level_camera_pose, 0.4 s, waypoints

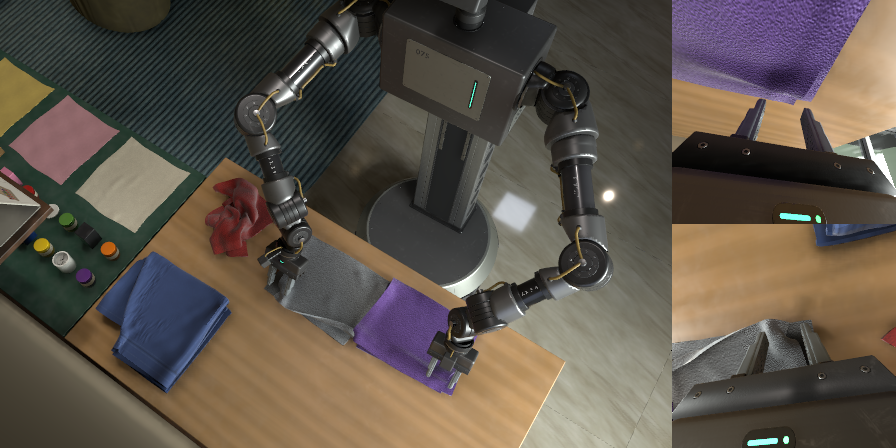R -198 1632 649, -26 88 -39, -82 1 57, 46. L 222 1633 397, -23 88 -41, 87 0 -50, 50. Base. Camera 2482, -2 89 46, 100 3 0
R451908412474588461418501557046 L555908349477588459587500450050 B500500500

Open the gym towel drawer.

R453889423483587453414510550046 L558890356477588459587500450053
